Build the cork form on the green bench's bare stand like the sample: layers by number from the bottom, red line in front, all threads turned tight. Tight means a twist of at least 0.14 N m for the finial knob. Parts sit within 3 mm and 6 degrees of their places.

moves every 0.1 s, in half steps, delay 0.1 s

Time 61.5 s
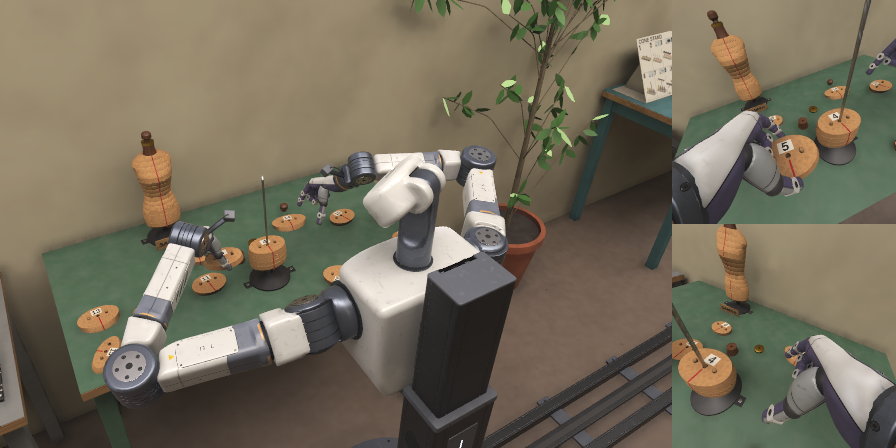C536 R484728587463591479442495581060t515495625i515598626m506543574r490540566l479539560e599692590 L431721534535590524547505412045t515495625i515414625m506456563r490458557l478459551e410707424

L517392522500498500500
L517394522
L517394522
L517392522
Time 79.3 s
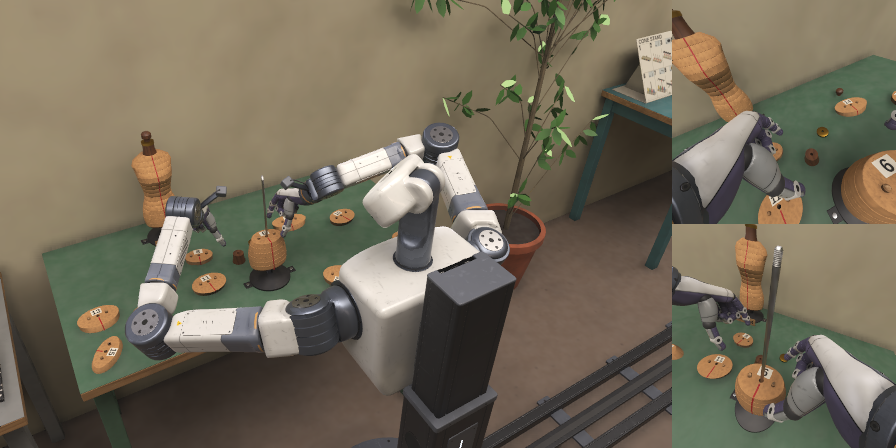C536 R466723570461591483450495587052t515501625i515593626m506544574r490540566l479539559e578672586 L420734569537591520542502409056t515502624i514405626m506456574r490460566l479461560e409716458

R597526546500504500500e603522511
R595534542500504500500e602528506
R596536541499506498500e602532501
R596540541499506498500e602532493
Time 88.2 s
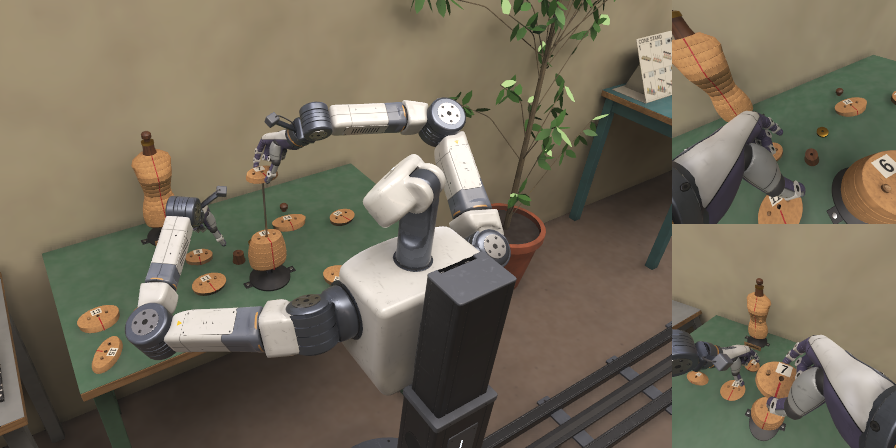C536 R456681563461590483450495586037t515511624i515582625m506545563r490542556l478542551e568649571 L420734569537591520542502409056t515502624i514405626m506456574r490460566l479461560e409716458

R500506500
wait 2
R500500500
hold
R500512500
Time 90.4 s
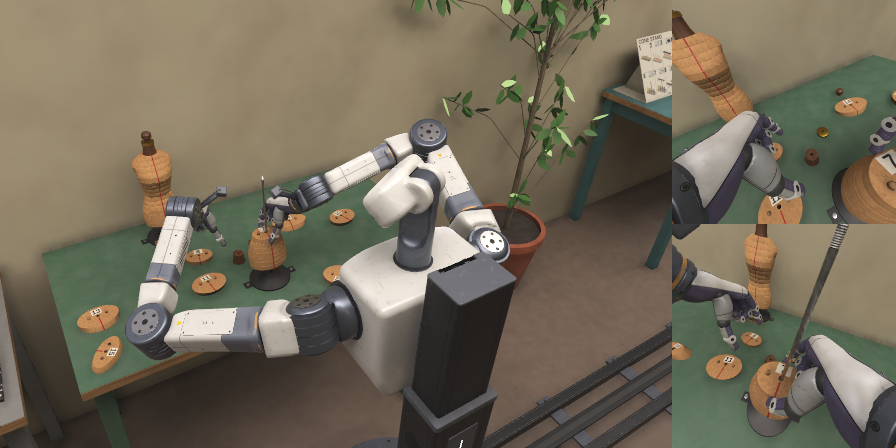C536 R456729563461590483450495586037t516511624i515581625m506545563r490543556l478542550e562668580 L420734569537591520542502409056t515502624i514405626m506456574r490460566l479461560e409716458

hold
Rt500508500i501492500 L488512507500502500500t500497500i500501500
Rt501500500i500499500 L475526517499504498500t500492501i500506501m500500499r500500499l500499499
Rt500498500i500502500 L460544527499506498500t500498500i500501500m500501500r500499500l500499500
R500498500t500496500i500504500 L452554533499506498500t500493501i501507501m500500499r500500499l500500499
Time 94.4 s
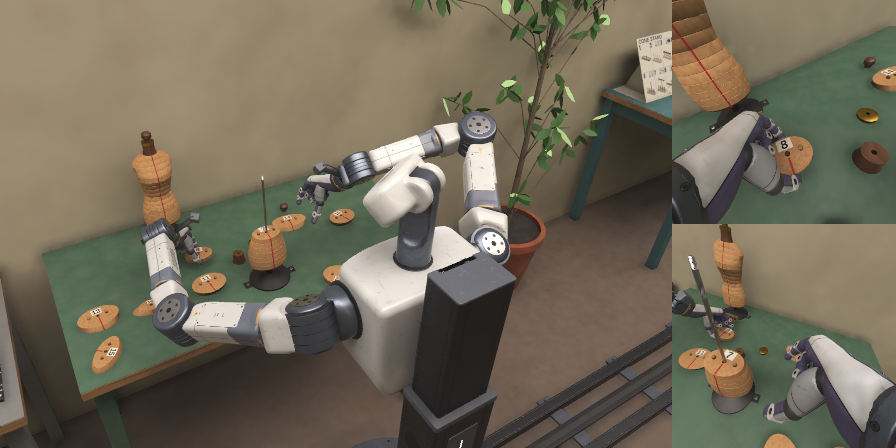C536 R483718575461590483453496588054t515500624i515594625m506544574r490540566l479539559e594664583 L399763583540591514533500406037t515490624i515419625m506456569r490460562l479461556e416726476

L531410488500496500500e479464473
R500500500 L548400483500496500500m500500497r500499497l500499498e480464468
L554396481500496500500e483464472
L554396481500494500500m500500497r500499498l500499498
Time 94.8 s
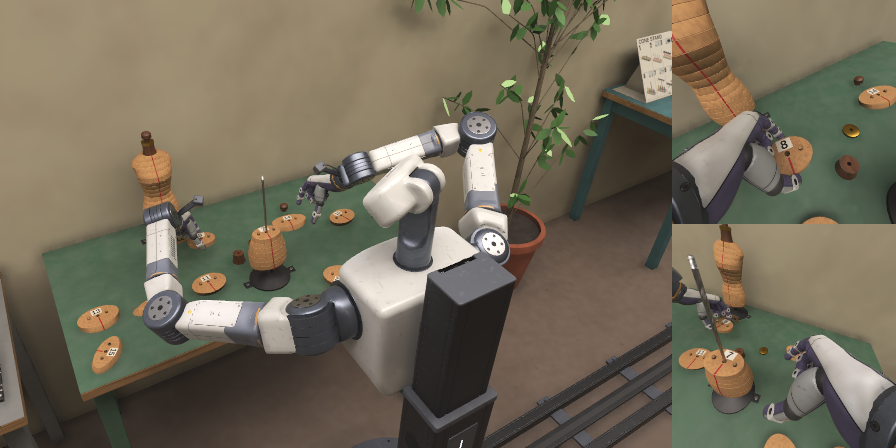C536 R483718575461590483453496588054t515500624i515594625m506544574r490540566l479539559e594664583 L406745580539591515536501407037t515490624i515419625m506456566r490459559l479460553e412718471

L554396481500494500500
L554398481499496498500m500499498r499499498l500499499
L554396481499496498500
L552396482500496500500
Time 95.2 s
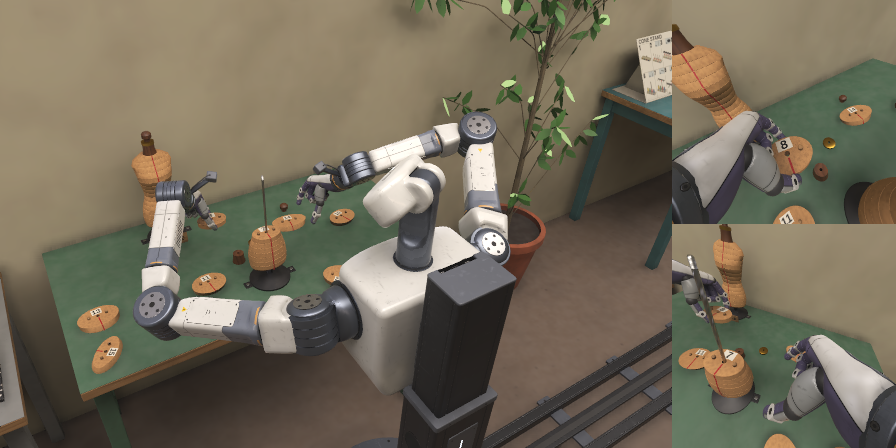C536 R483718575461590483453496588054t515500624i515594625m506544574r490540566l479539559e594664583 L417724576539591517539500408037t515490624i515419625m506456563r490458557l478459552e410711469

L552398482500496500500
L555396482500494500500e499446511
L555396482499494498500e501446514
L554396481499496498500
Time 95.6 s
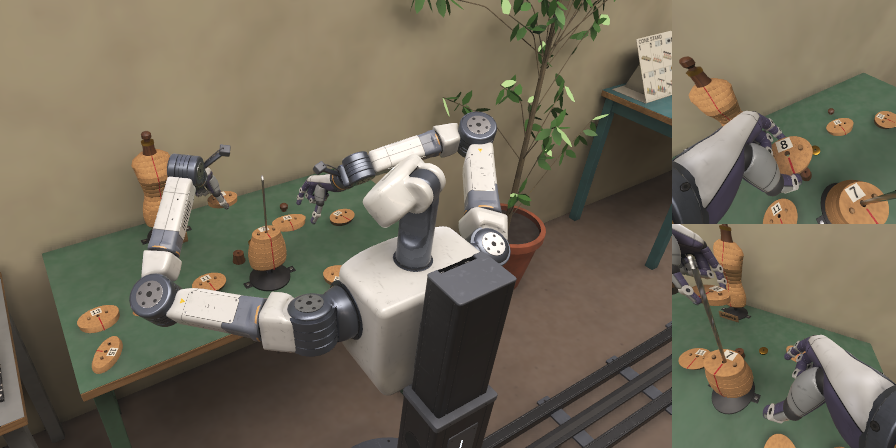C536 R483718575461590483453496588054t515500624i515594625m506544574r490540566l479539559e593664583 L428703573538591519543501410037t515490624i515419625m506455563r490458556l478459551e410701471

L554396481500496500500
L555398479500496500500
L558402480500494500500
L567422478500494500500
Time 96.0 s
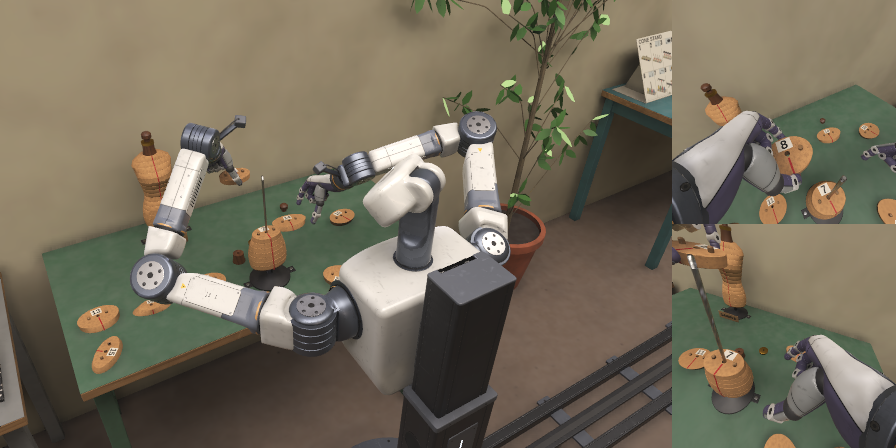C536 R483718575461591483453496588054t515500624i515594625m506544574r490540566l479539559e593664583 L440680568537591520547501412037t515490624i515419625m506455563r490458556l478459551e412690477

L576458473500492500500
L571496474
R500500500 L551520480499496498500e499498496
L527524489
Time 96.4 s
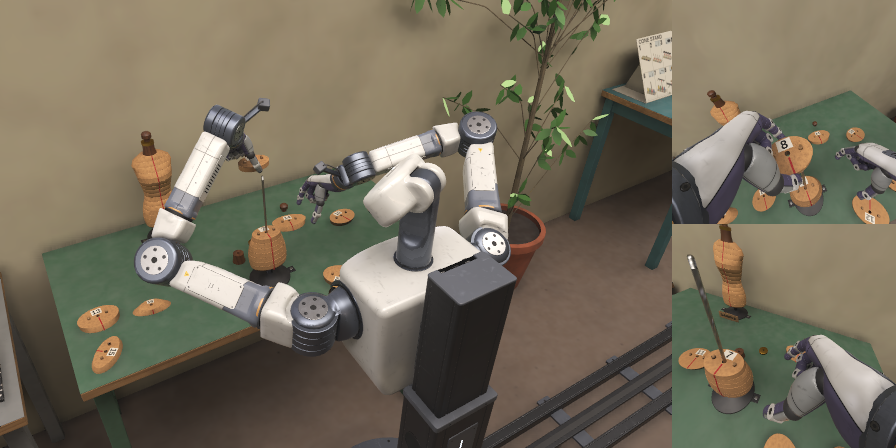C536 R483718575461590483453496588054t515500624i515594625m506544574r490540566l479539559e594664583 L454676563536591522551501414037t515489624i515419625m506455563r490458556l478459551e413687478

L510516497
L504506499500500500500
L500500500
hold
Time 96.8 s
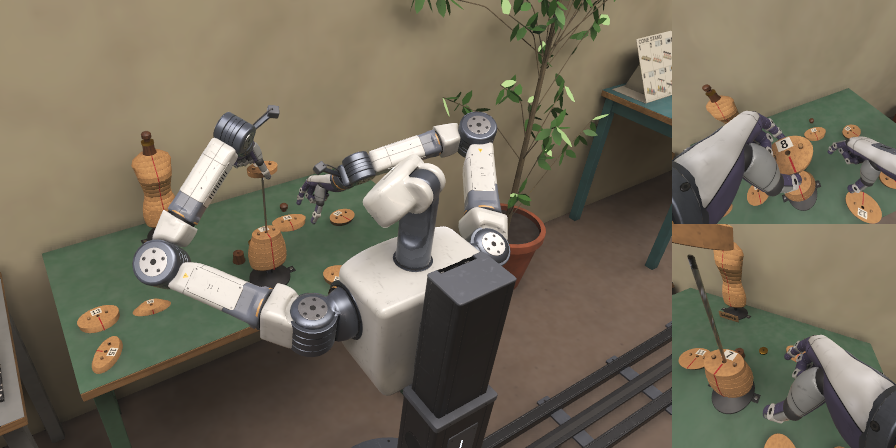C536 R483718575461590483453496588054t515500624i515594625m506544574r490540566l479539559e594664583 L455678563536591522551500414037t515489624i515419625m506455563r490458556l478459551e413687478

hold
hold
L500502500500502500500
L498506501503506500500
L497510500504508499500
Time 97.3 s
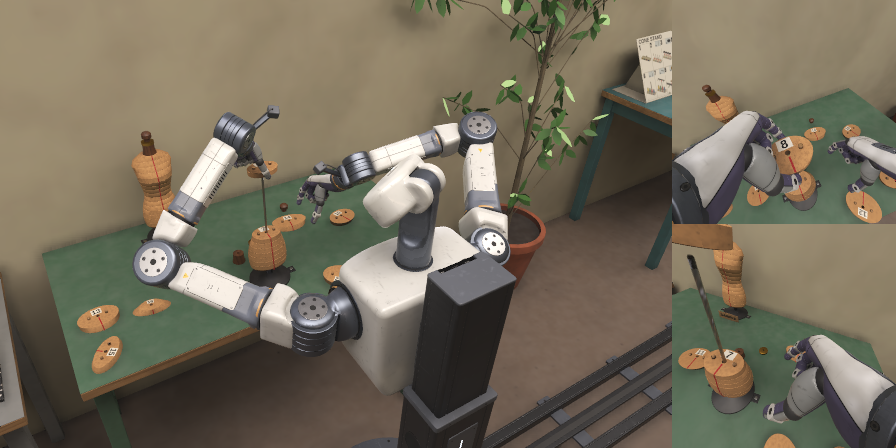C536 R483718575461590483453496588054t515500624i515594625m506544574r490540566l479539559e594664583 L455678563537590522549501413037t515489624i515419625m506455563r490458556l478459551e412688477

L497510500507508499500
L497508500506506498500
L500508500
L500510500500502500500
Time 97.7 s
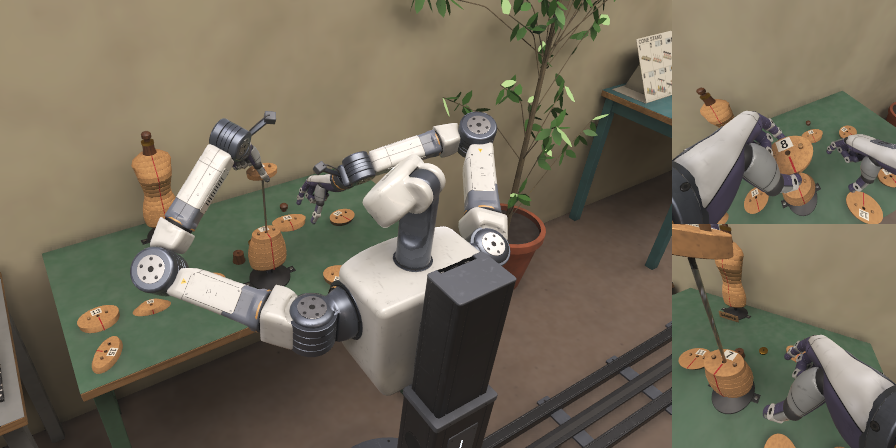C536 R483718575461590483453496588054t515500624i515594625m506544574r490540566l479539559e594664583 L455680563538589523546504411037t515489624i515419625m506455563r490458556l478459551e411691475

L500510500
L500510500
L500510500
L500508500
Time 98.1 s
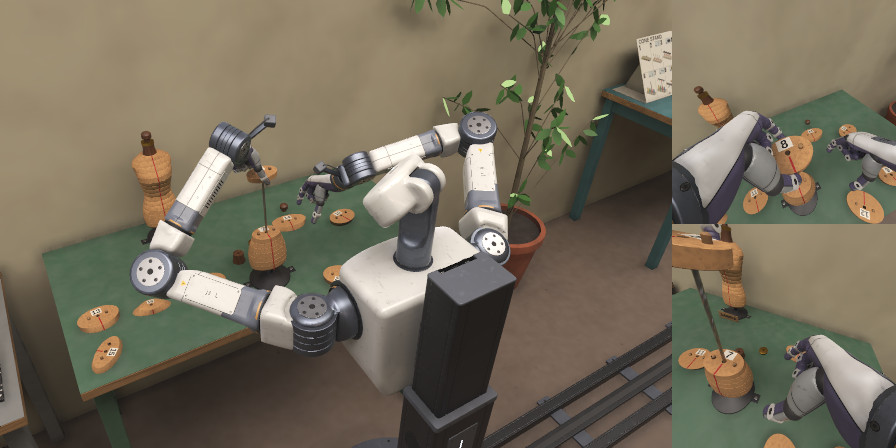C536 R483718575461590483453496588054t515500624i515594625m506544574r490540566l479539559e594664583 L455682563538589523545504411037t515489624i515419625m506455563r490458556l478459551e411692475

hold
hold
hold
L500522500
L500546500
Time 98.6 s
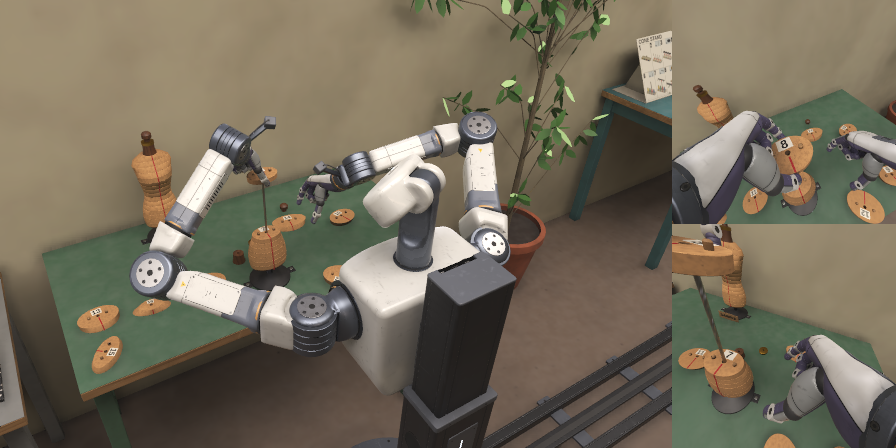C536 R483718575461590483453496588054t515500624i515594625m506544574r490540566l479539559e594664583 L455684563538589523545504411037t515489624i515419625m506455563r490458556l478459551e411693474

L500572500
L498588501
L500600500
L500602500
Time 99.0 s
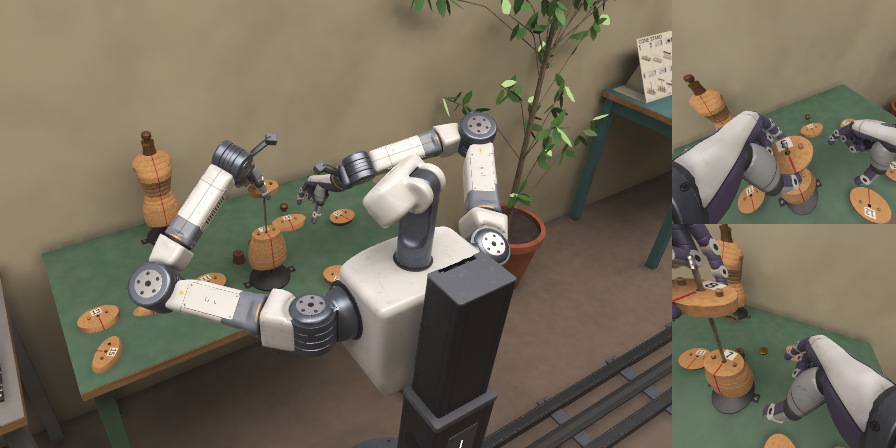C536 R483718575461590483453496588054t515500624i515594625m506544574r490540566l479539559e594664583 L455701563538590523545504411037t515489624i515419625m506455563r490458556l478459551e409702469

L500598500e494544464
L499594498
L499578498
L500560500
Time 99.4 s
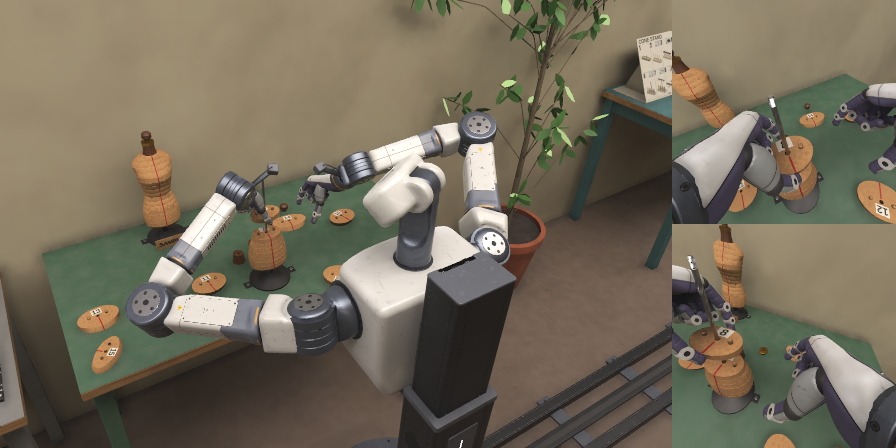C536 R483718575461590483453496588054t515500624i515594625m506544574r490540566l479539559e594664583 L454719563538589523545504411037t515489624i515419625m506455563r490458556l478459551e408711463

L501538502
L500522500
L500516500
L500514500
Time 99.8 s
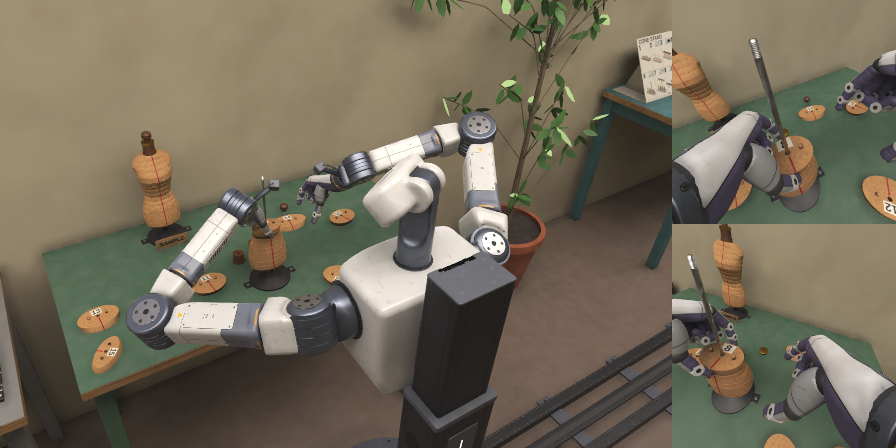C536 R483718575461590483453496588054t515500624i515594625m506544574r490540566l479539559e594664583 L455725563538589523545504411037t515489624i515419625m506455563r490458556l478459551e409713461

L500510500
hold
hold
R519514505500502500500 Lt500492500i500507500r500499500
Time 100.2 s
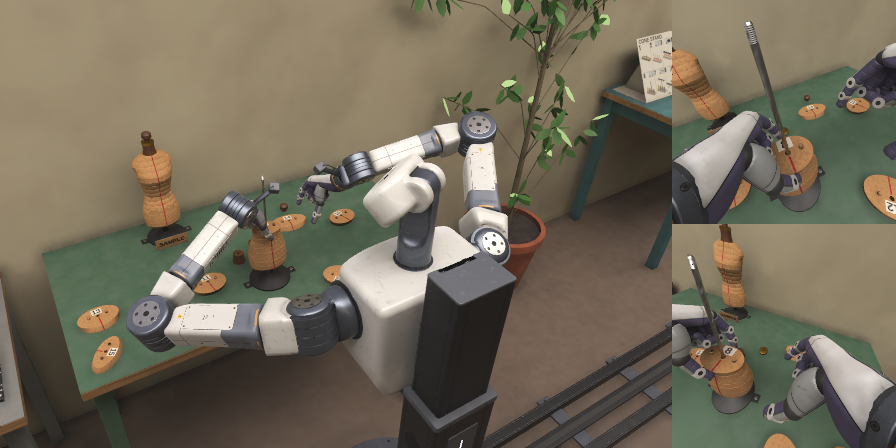C536 R483718575461590483453496588054t515500624i515594625m506544574r490540566l479539559e594664583 L455726563538589523545504411037t515489624i515419625m506455563r490458556l478459551e409714461

R540530512 Lt500501500i500501500r500500499
R566548519500504500500 Lt500502500i500498500r500501500
R581556525499506498500e578538502 L500498500t500504500i500496500r500501500
R591562525499506498500e587542495 L496488498t500509500i500489500m500501503r500501502l500500502
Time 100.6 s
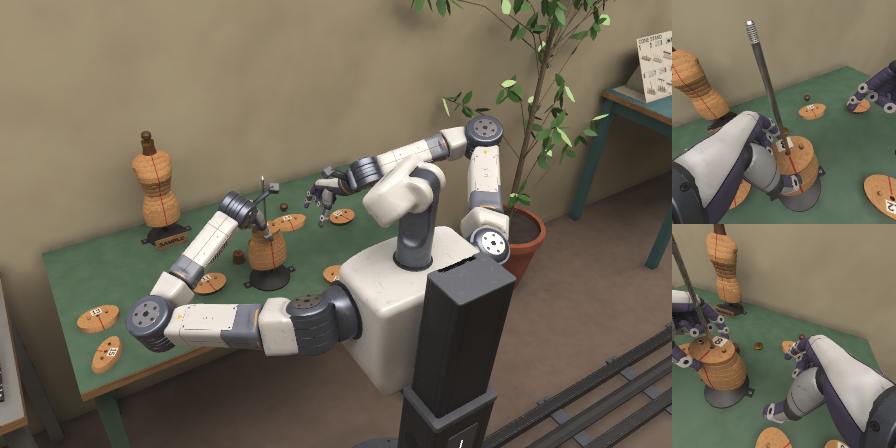C536 R495727578461591484455496589054t515500624i515594625m506544574r490540566l479539559e605670584 L454726563538589523545504411041t515492624i515417625m506455563r490459556l478459551e409714461

R591564525499506498500e589548491 L489476493t500518499i500480499m500500506r500501504l500501504
R593566524499506498500e593554485 L473462485t500514500i500484500m500501507l500501503
R591566525497506500500e594554477 L457454478m500500506r500500506l501502504
R594566525497506500500e598552466 L437458466m500500505l501501503
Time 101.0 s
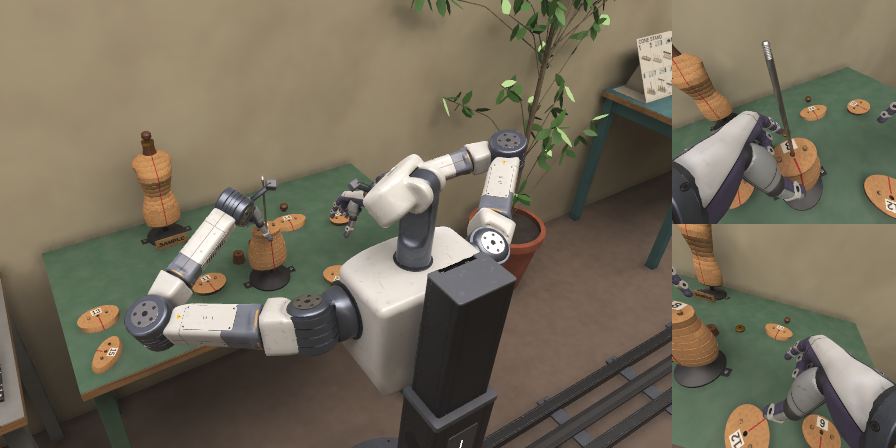C536 R511738583460591485458497591054t515500624i515594625m506544574r490540566l479539559e624680580 L451721561538589523546504411066t515508624i515397625m506456569r490460560l478460555e408711458

R592566526499506498500 L428470457499500498500i500501500r500500504l501501503
R588562525499506498500 L435484460496500498500m500500502
R580556521499506498500 L455494469495500497500m500500501r500500502l500500502
R562544517 L478502485495500497500i500497499
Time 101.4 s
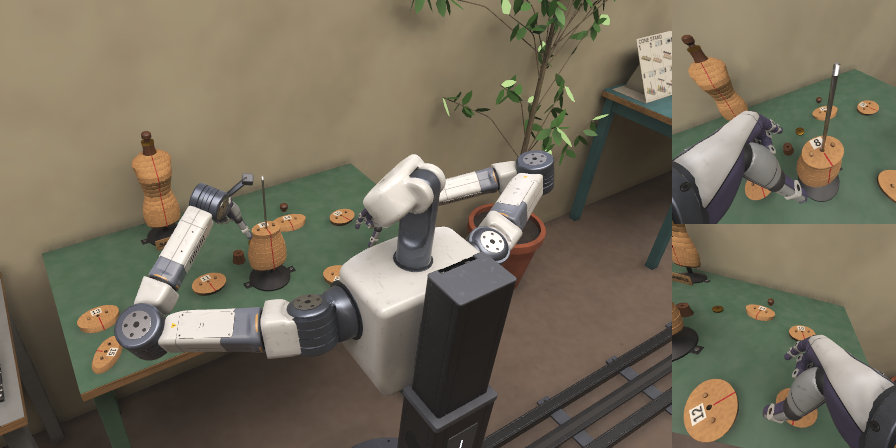C536 R531752588460591486463498593054t515500624i515594625m506544574r490540566l479539559e641691571 L437715552539589521546501411064t515508624i515402626m506456574r490460565l479461558e407709448

R544532514500502500500 L491502495
R523518507500502500500
hold
R500500500
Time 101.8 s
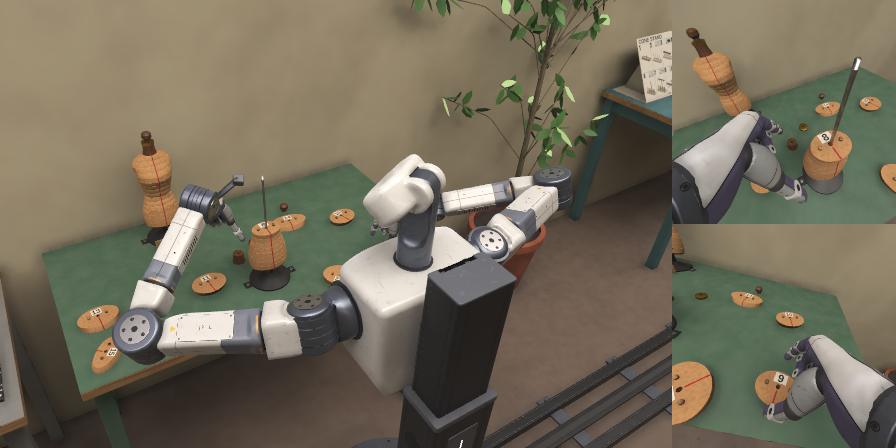C536 R537756590460590486464498593054t515500624i515594625m506544574r490540566l479539559e647694567 L436716552540589520546500411064t515508624i515402626m506456574r490460566l478461559e407708447

hold
hold
hold
R500518500
R498536501
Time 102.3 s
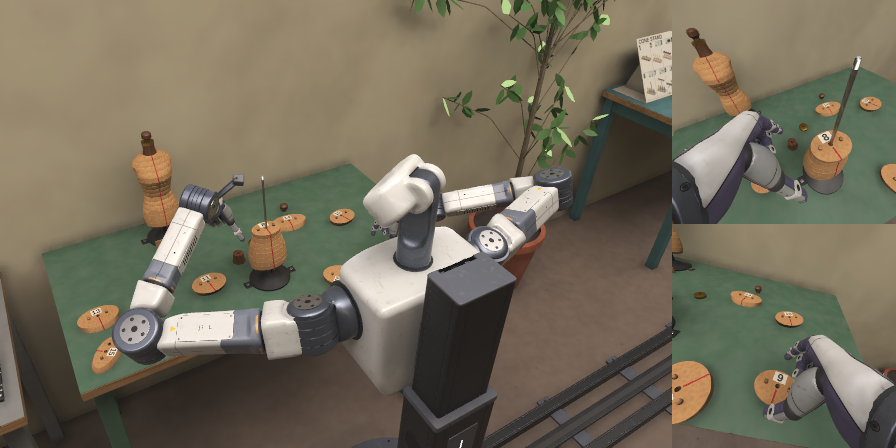C536 R537757590460591486464498593054t515500624i515594625m506544574r490540566l479539559e646695567 L436716552540589520546500411064t515508624i515402626m506456574r490460566l478461559e407708447

R498544501
R500538500
R500530500
R500522500
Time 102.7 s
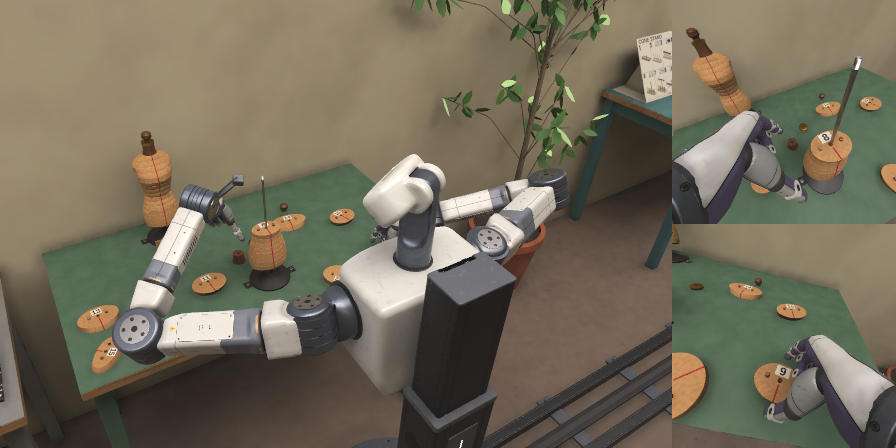C536 R537765590460591486464498593054t515500624i515594625m506544574r490540566l479539559e645697569 L436716552540589520546500411064t515508624i515402626m506456574r490460566l478461559e407708447

R500512500
L500500500
hold
hold
Rt500512500i500488500
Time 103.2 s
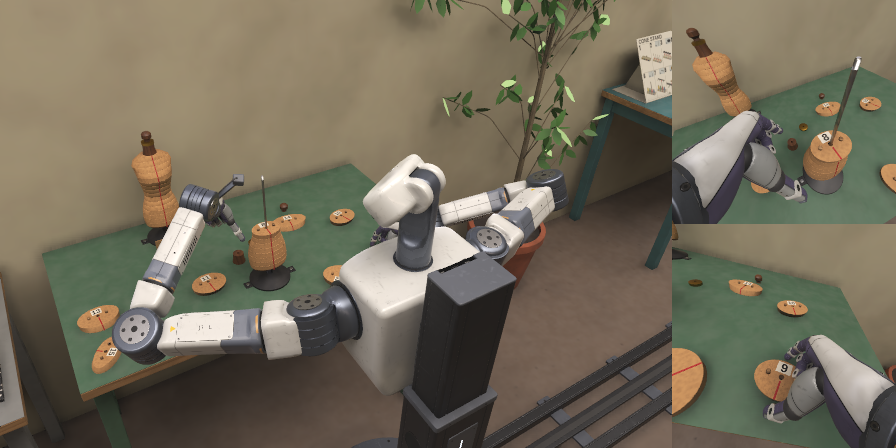C536 R537767590460591486464498593054t515500624i515594625m506544574r490540566l479539559e644697569 L436716552540589520546500411064t515508624i515401626m506456574r490460566l478461559e407708447

hold
Rt499511500i500489500
Rt499501500i500499500
Rt500506500i500493500m500500498r500500498l500501498
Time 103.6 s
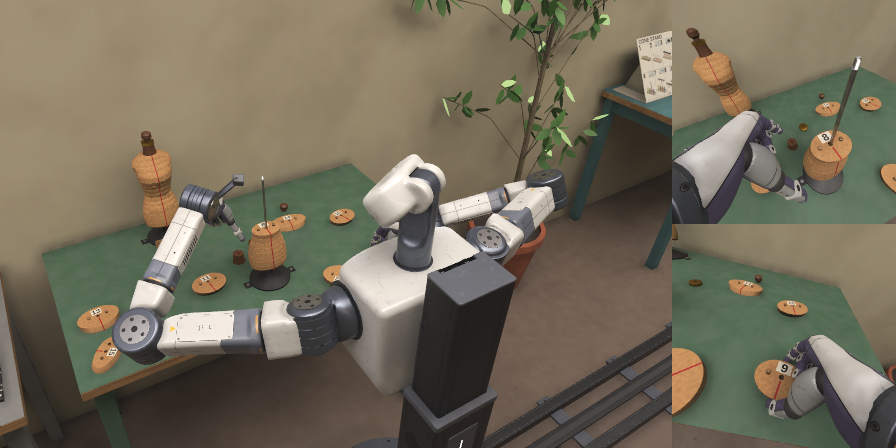C536 R537767590460591486464498593041t515508625i515585626m506544574r490540566l479539559e644697569 L436716552540589520546500411064t515508624i515401626m506456574r490460566l478461559e407708447

Rt501512499i501488499m500500497r500500497l501500497
R500496500t501513499i501487499m500500497l501501497
R500486500t501515499i501485499m500500497r500500497l501501498
R498470501t501516499i501485499m500500497r500500497l500500498
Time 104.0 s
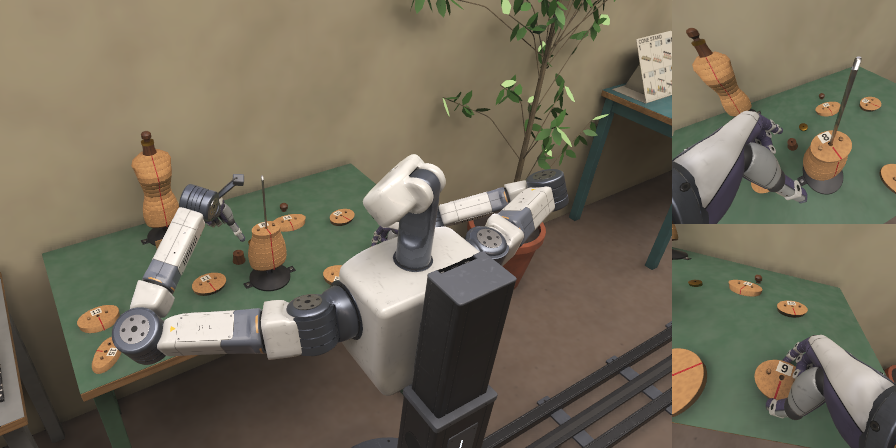C536 R537766590460591486464498593039t515509624i515584625m506544571r490541562l479540556e644697569 L436716552540589520546500411064t515508624i515401626m506456574r490460566l478461559e407708447

R496452498m500500497l500500498
R482438494500498500500m500500497r500500497l500500498
R462424487
R444416481500496500500m500500497r500501497l500501498
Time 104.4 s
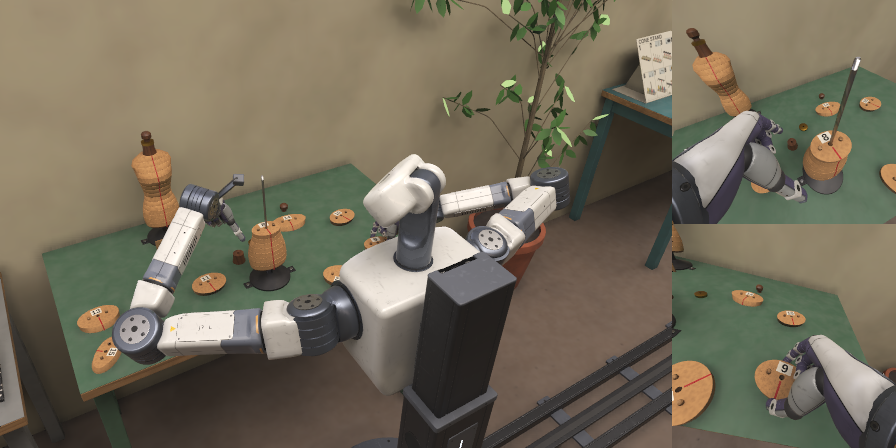C536 R532752588460590486463498593039t515509624i515584625m506544567r490540559l479540554e644693570 L436716552540589520546500411064t515508624i515401626m506456574r490460566l478461559e407708447

R434410478500496500500
R435412480500496500500m500500497l500501498
R433410479500496500500m500501498r499501499e435438531
R434412478500496500500e435434524
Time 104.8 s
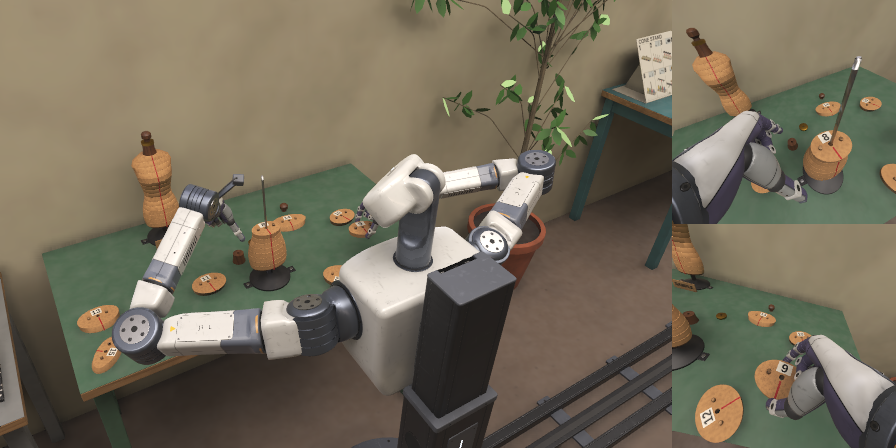C536 R520736584460591485461498592039t515509624i515584625m506544564r490541557l478541552e632683577 L436716552540589520546500411065t515508624i515401626m506456574r490460566l478461559e407708447

R434412478500496500500e435436518
R434412478500496500500m500500499r500501499l500501499e434442514
R434412478500496500500e435440508
R434412478500494500500e433440502
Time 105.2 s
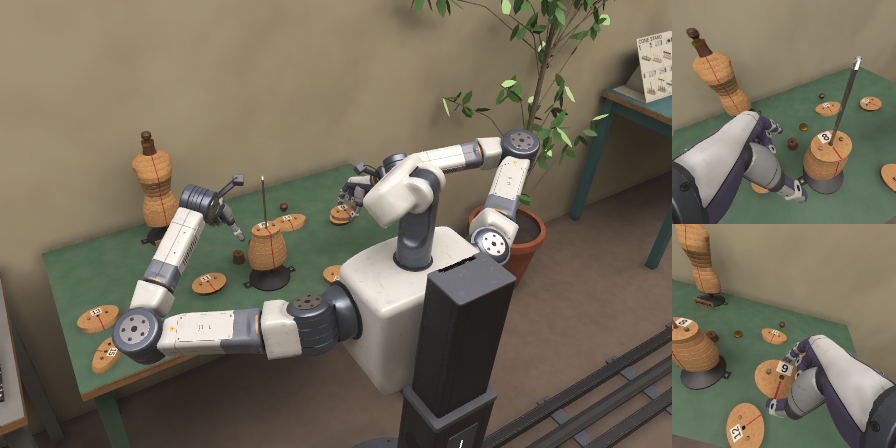C536 R507718580461591484458498591040t515509624i515584625m506545563r490542556l478542551e619671580 L436716552540589520546500411065t515508624i515401626m506456574r490460566l478461559e407708447

R434410478e433440496
R434410478500496500500
R433410477500496500500
R434412478
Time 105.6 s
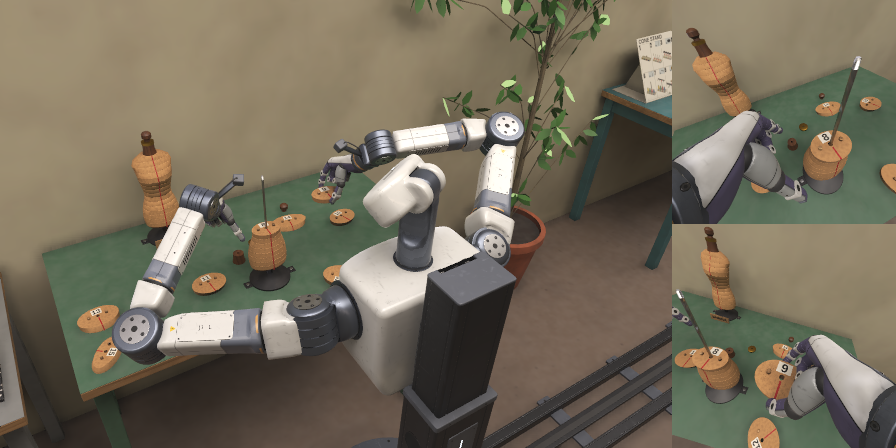C536 R492698575462591483455499589040t515509624i515584625m506545562r490543556l478542551e605660579 L436716552540589520546500411065t515508624i515401626m506456574r490460566l478461559e407708447

R434412478501496502500e435452482
R433412479501496502500e434452478
R434412478500496500500e433458477
R430420476498496501500e427464476
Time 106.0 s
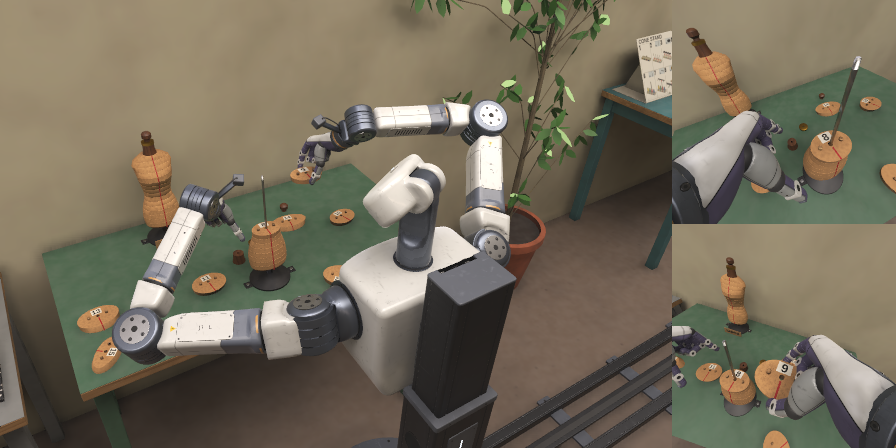C536 R479680570463591482453499588040t515509624i515584625m506545562r490543556l478542551e592650575 L436716552540589520546500411065t515508624i515401626m506456574r490460566l478461559e407708447

R421432474500494503500e419468475
R415460473501494502500
R414494471
R427520476500496500500
